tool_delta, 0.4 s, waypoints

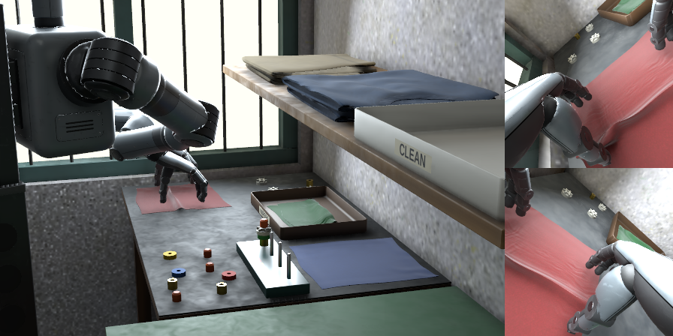R -197 601 1987, 1 100 1, 98 -1 22, 83, tips 16 -3 124, 28 96 125, 6 97 125, -17 97 121. L -232 602 2156, 2 100 0, -97 2 -22, 83, tips 17 4 124, 28 -97 125, 6 -96 125, -17 -96 121. Base. Camera 633, 0 26 97, 100 1 0

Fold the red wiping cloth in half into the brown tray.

R500499515500500499499t500500499i500501500m500499500r500500500 L500511515t500500500i500500500m500501500r500500500 B500500500
